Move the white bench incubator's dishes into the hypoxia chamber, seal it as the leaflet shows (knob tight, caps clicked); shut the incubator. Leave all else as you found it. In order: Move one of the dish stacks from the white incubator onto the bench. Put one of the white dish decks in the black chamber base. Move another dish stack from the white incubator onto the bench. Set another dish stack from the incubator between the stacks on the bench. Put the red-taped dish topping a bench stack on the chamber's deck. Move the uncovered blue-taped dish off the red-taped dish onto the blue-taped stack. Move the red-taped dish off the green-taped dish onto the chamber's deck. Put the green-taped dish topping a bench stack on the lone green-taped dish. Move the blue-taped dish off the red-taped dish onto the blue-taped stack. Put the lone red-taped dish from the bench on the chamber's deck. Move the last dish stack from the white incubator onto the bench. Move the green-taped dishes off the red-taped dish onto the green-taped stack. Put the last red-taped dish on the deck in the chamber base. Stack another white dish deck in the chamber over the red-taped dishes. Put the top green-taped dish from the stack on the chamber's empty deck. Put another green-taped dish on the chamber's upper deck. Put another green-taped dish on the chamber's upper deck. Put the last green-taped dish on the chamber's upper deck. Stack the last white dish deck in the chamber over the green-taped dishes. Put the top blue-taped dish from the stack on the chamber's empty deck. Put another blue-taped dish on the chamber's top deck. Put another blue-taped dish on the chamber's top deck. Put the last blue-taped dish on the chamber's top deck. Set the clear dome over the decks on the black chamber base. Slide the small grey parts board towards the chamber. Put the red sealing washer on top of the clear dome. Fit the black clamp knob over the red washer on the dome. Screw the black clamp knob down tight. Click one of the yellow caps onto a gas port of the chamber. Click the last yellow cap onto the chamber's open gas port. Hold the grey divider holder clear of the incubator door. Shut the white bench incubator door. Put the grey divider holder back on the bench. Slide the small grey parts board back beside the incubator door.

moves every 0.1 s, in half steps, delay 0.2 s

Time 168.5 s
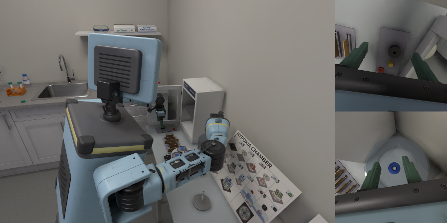C530 R583676491517582555595501470046e551627388 L490701555500600500470500595092e416636536

hold
R500516496 L500518500
R501534494 L498538499
R501546494 L497554496
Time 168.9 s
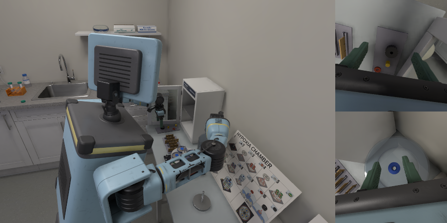C530 R583677491517582555595501470046e551627387 L490702556500600500470500595092e417636536

R502542496 L499556497
R501532498 L498548499
R500520500 L500534500
L501518498
